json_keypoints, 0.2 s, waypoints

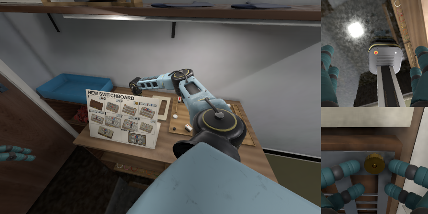R 550 -418 40, 8 3 -100, -42 91 -1, 32, tips 18 -24 109, 19 24 108, -19 21 108, -19 -21 108. L 522 142 271, 0 0 -100, 0 -100 0, 112, tips 19 66 131, 19 -66 131, -19 -66 131, -19 66 131. Base. Head -54 46. Camera 100 -66 625, 40 -57 -72, -81 -58 0
{"right": {"points": [540.3, -421.5, 159.6, 560.5, -441.8, 40.1, 538.7, -394.1, 39.9], "thumb": [18.4, -24.5, 108.6], "index": [18.6, 24.2, 108.3], "middle": [-18.6, 21.2, 108.2], "ring": [-18.6, -21.4, 108.2]}, "left": {"points": [522.5, 142.2, 391.3, 522.3, 76.5, 271.2, 522.3, 208.2, 271.4], "thumb": [18.6, 66.1, 131.0], "index": [18.6, -66.1, 131.0], "middle": [-18.6, -66.1, 131.0], "ring": [-18.6, 66.1, 131.0]}, "base": [0.0, 0.0, 0.000], "head": [-0.949, 0.799]}

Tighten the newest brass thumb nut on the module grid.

{"right": {"points": [539.7, -422.4, 157.0, 561.3, -444.8, 37.6, 537.6, -392.0, 37.4], "thumb": [18.4, -31.7, 110.9], "index": [18.6, 32.4, 111.6], "middle": [-18.6, 23.9, 108.7], "ring": [-18.6, -24.4, 108.8]}, "left": {"points": [523.0, 141.8, 391.0, 522.8, 76.2, 270.8, 522.7, 207.9, 271.1]}, "base": [0.1, 0.1, 0.000], "head": [-0.946, 0.799]}
